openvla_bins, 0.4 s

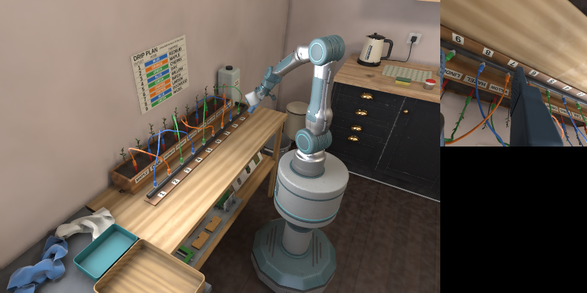R 176 -205 1640, -40 66 64, -33 54 -77, 90. Base. Camera 1001, -1 -80 -60

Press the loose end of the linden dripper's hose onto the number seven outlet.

done
